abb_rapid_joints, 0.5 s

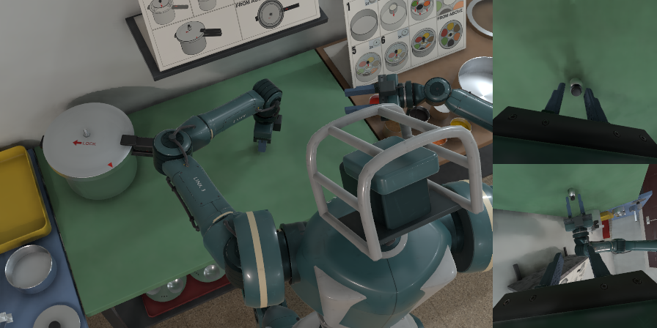R joints 70 63 -76 111 140 -33 117, 469 -101 220, 24 93 -29, -97 25 0, 46. L joints 84 27 -97 85 -95 81 132, 501 111 39, -1 2 -100, 96 -29 -1, 37. Torso joints 377. Base. Camera -318 295 1307, 51 -9 -86, -16 -99 0
T_ROB_R: MoveAbsJ [70.1,63.4,-75.6,110.8,139.5,-33.3,116.5], vmax, fine, tool0;
T_ROB_R: g_MoveTo 45.9;
T_ROB_L: MoveAbsJ [84.2,26.6,-97.0,85.0,-94.5,81.1,132.4], vmax, fine, tool0;
T_ROB_L: g_MoveTo 36.9;
Set_torso [377.1];
Set_base [0.0,0.0,0.0];

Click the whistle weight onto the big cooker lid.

T_ROB_L: MoveAbsJ [81.9,25.7,-97.9,83.0,-96.3,78.8,131.7], vmax, fine, tool0;
